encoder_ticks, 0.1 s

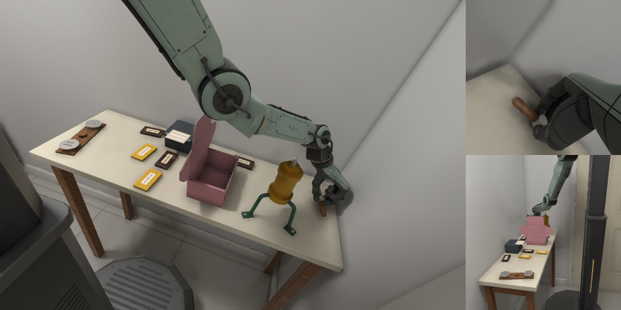R joints 54 31 42 -31 -46 41, 418 -570 28, -13 -2 -99, 16 -99 0, 13, tips 20 41 147, 31 74 150, 8 72 149, -13 50 68. Torso joints 810. Base. Camera -163 -298 555, 78 10 -62, 26 -95 18
2657,2397,2527,1692,1529,2516,13,20,41,147,31,74,150,8,72,149,-13,50,68,810,0,0,2048

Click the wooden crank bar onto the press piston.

2655,2370,2612,1716,1479,2480,0,21,55,143,30,65,147,8,66,147,-13,52,67,810,0,0,2048
